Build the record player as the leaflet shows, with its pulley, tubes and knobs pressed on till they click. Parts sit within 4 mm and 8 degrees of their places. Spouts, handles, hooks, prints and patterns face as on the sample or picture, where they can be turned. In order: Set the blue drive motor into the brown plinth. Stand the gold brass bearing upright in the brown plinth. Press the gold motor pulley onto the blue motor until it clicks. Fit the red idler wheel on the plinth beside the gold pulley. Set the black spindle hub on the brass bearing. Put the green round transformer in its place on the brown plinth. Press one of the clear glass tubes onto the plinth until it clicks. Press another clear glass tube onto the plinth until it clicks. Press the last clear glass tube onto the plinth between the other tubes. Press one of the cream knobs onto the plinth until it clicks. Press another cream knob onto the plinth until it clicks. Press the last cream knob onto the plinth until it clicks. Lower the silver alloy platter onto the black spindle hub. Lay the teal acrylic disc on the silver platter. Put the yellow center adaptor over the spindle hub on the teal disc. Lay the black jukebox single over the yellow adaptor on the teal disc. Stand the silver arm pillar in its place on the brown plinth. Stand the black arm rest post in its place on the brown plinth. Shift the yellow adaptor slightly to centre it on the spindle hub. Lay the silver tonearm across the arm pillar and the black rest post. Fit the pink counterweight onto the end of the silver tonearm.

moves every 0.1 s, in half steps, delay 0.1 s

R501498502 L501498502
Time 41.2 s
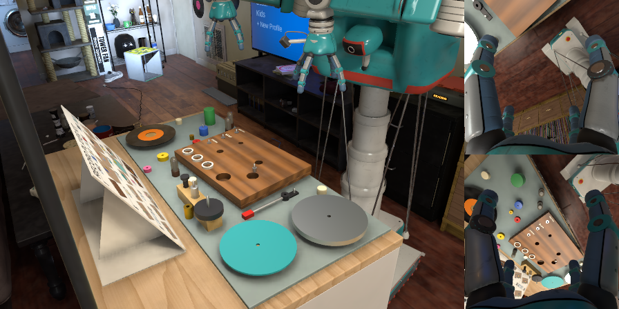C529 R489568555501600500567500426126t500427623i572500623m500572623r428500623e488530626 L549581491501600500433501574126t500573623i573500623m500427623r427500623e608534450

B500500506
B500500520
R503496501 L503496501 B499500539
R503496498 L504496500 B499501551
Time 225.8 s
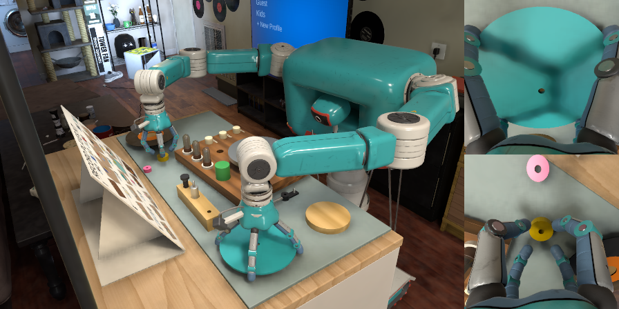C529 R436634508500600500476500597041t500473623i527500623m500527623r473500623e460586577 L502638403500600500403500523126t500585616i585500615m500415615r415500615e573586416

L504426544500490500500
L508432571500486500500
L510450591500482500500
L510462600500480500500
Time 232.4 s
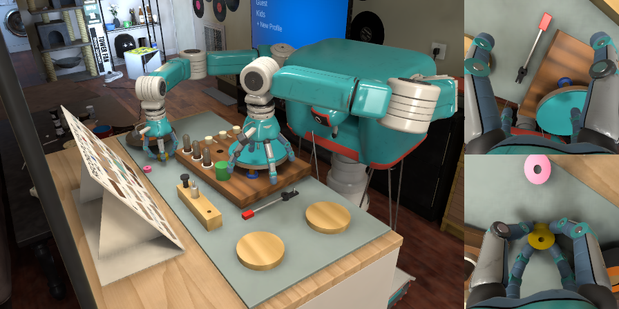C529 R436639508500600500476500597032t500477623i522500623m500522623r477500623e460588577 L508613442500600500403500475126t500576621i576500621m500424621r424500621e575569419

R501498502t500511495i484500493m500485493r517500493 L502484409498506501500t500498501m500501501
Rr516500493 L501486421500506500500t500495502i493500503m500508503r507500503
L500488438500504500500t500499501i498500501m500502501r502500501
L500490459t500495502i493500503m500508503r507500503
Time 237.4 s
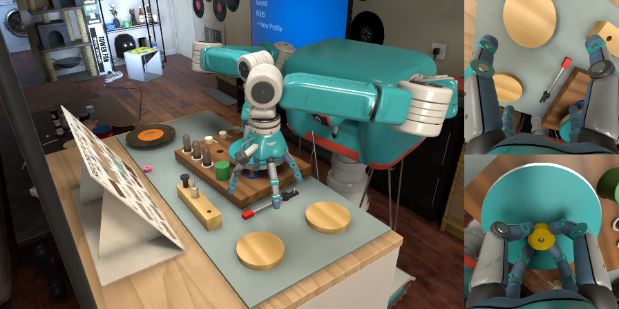C529 R508619480500600500426500567029t500479622i521500622m500521622r479500622e475573544 L508609419500600500402500481126t500573623i572500623m500427623r428500623e579569416

Ri485499493r515499493
Ri485499493r515499493
Rt500508497i488499495m500489496r512499496
Rt500503499i496500499m500496499r504500499
Rt500499500i501500500m500501500r499500500
Rt500498500i502500500m500502500r498500500
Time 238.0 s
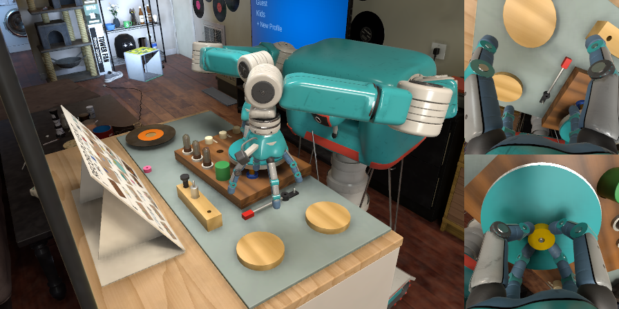C529 R508619480500600500426500567031t500478623i522500623m500522623r478500623e475574544 L508609419500600499402500481126t500573623i572500623m500427623r428500623e579569416

R503500501t500497500i503500500m500503500r497500500
Rt500497500
Ri503500500m500502500r498500500
Rm500502500r498500500
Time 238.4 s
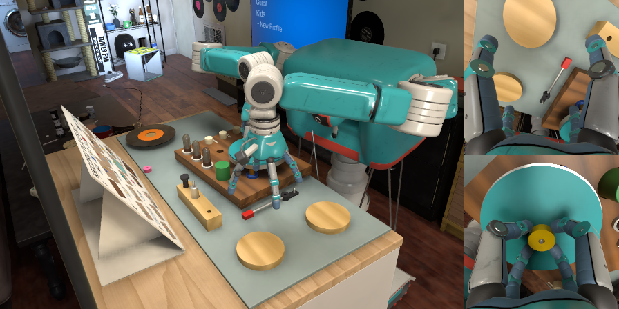C529 R508620480500600500426500567038t500474623i525500623m500525623r475500623e475574544 L508610419500600500402500481126t500573623i572500623m500427623r428500623e579569416

R501494502t500499500i502500500m500502500r498500500
R501488502t500499500
R501478502
R501466502
R501458502
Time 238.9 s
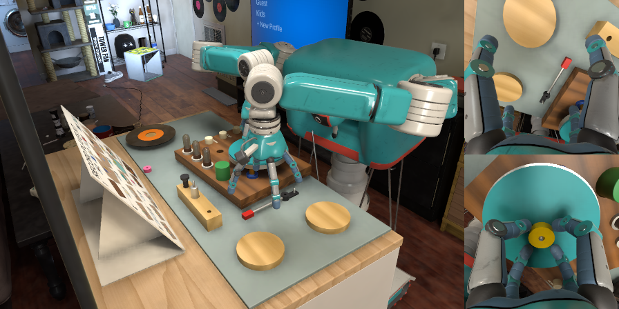C529 R508617480500600500426500567040t500473623i527500623m500527623r473500623e476572544 L508609419500600500402500481126t500573623i572500623m500427623r428500623e579569416

R501464502
R503478501
hold
R500494500
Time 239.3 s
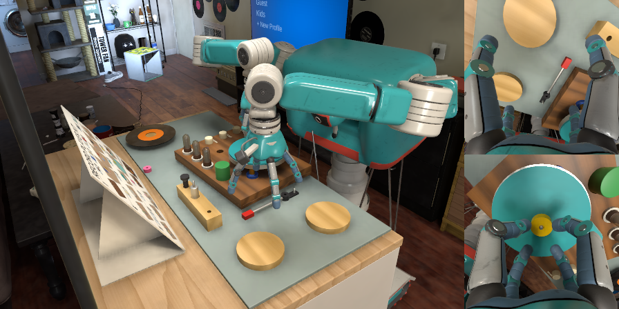C529 R508611480500600500426500567040t500473623i527500623m500527623r473500623e476569544 L508609419500600499402500481126t500573623i572500623m500427623r428500623e579569416

hold
hold
R503498501 B499500499
B492500494
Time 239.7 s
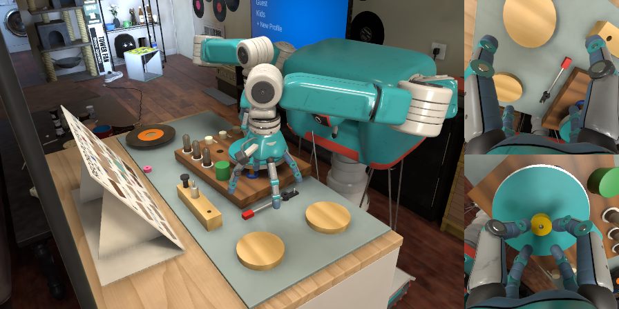C529 R508611480500600500426500567040t500473623i527500623m500527623r473500623e477569544 L508609419500600500402500481126t500573623i572500623m500427623r428500623e579569416

B480500484
B467501472
R504494507 L504492507 B455500462
B446500455
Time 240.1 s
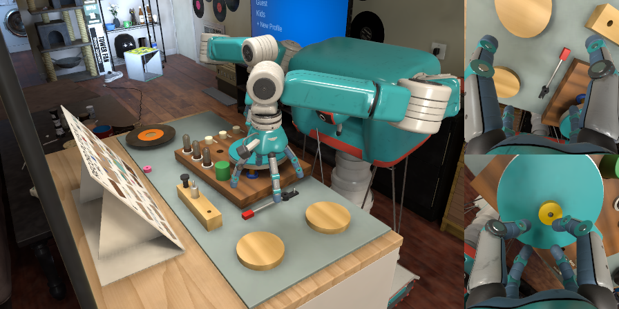C529 R514611490500600500429500571040t500473623i527500623m500527623r473500623e489569559 L510609429500600500401500486126t500573623i572500623m500427623r428500623e582569424

B442499447
B441499444
L500498500 B444498440
B451497442
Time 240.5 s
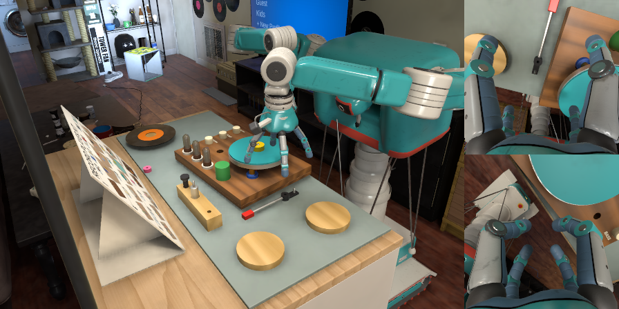C529 R529611509500600500436500577040t500473623i527500623m500527623r473500623e507569577 L519609449500600499400500495126t500573623i572500623m500427623r428500623e589569435

B461496446
B473495453
B488494462
L497500499 B502493466
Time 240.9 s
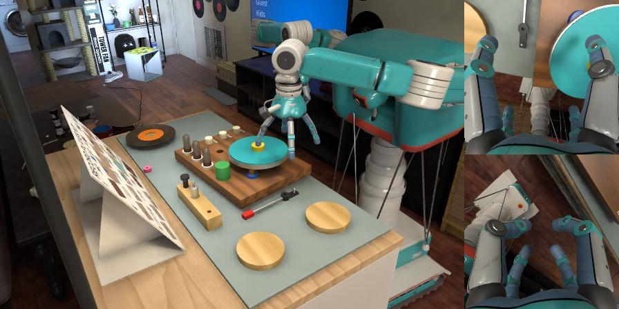C529 R541611524500600500443500582040t500473623i527500623m500527623r473500623e524569594 L526609466500600499400500504126t500573623i572500623m500427623r428500623e594569446

B514493467
B523492465
B531490465
B536489463
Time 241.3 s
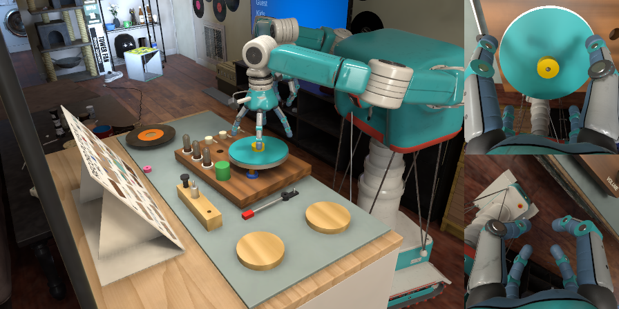C529 R531611537500600500456500590040t500473623i527500623m500527623r473500623e525569608 L508609481500600499402500519126t500573623i572500623m500427623r428500623e572569451

B539487458
B538486461
B534484469
L503496498 B528482482
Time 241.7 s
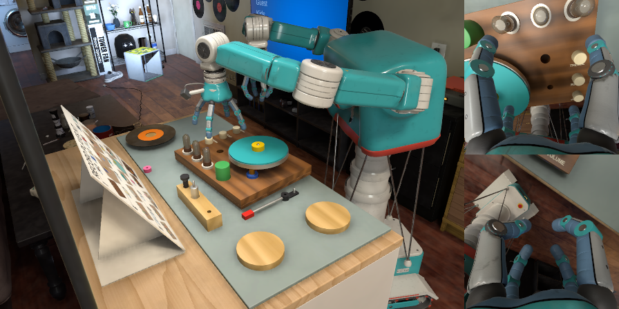C529 R510611553500600500476500597040t500473623i527500623m500527623r473500623e520569625 L476610503500600499408500539126t500573623i572500623m500427623r428500623e530569461

R505496497 L507494496 B519481498
R506496499 L506496499
R508494498 L507494496
hold
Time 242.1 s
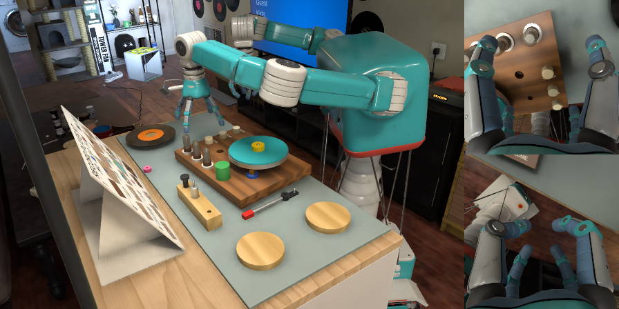C529 R504611555501600500479500598040t500473623i527500623m500527623r473500623e516569626 L468610506500600499409500542126t500573623i572500623m500427623r428500623e525569462

hold
L499500503
hold
hold
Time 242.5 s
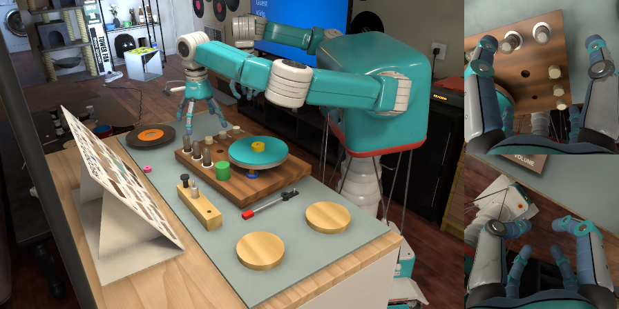C529 R505611554500600500477500597040t500473623i527500623m500527623r473500623e516569625 L469610505500600500409500541126t500573623i572500623m500427623r428500623e526569461

hold
hold
hold
B501500502
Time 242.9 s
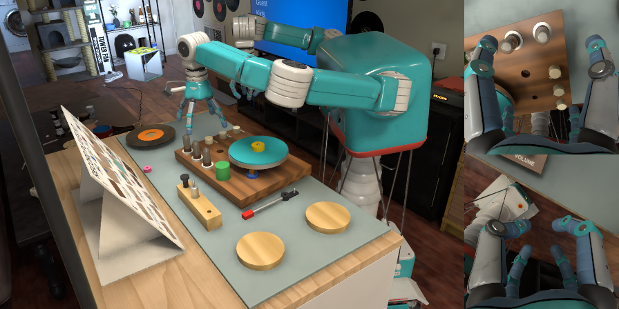C529 R505611554500600500477500597040t500473623i527500623m500527623r473500623e516569625 L469610505500600500409500541126t500573623i572500623m500427623r428500623e526569461

B506500511
B515500527
L497500499 B524501548
R498500497 L499502494 B530503568
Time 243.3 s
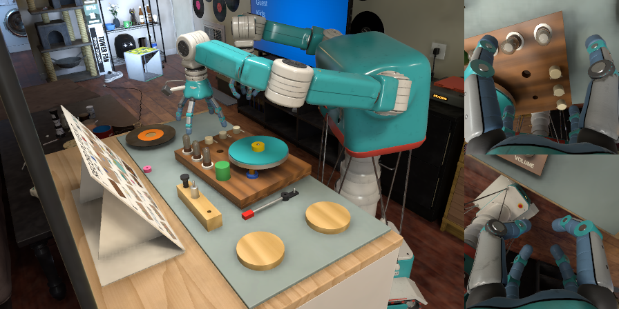C529 R501611552500600500475500597040t500473623i527500623m500527623r473500623e507569621 L468609501500600499407500538126t500573623i572500623m500427623r428500623e525570457

R502498495 B533505576
L501498497 B534508570
B534511557
B530513538
